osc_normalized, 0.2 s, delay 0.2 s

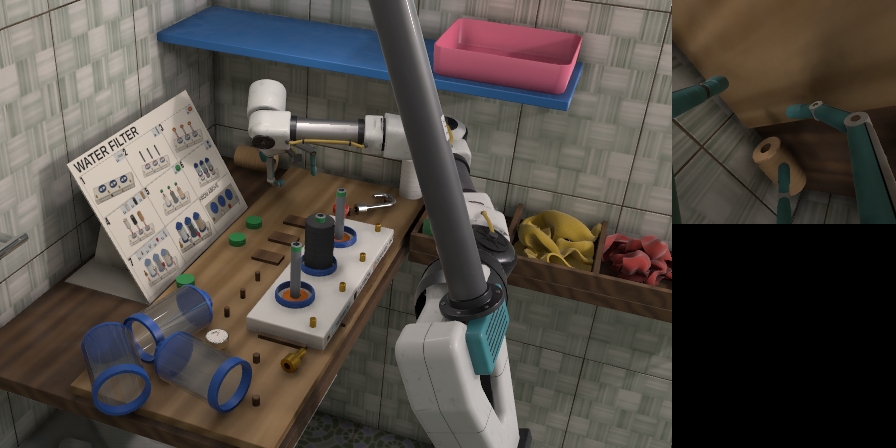R 674 -664 823, 9 -52 -85, 87 46 -19, 90, tips 0 -73 200, 8 5 200, -63 37 200. Base. Camera -28 936 1702, 29 -82 -50, -93 -36 5

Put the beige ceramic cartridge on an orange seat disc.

[0.000, 0.023, 0.020, -0.008, 0.000, 0.000, -0.04, 0.000, 0.000, 0.000, 0.000, 0.000, 0.000, 0.000, 0.000, 0.000, -0.003, 0.010, 0.001]
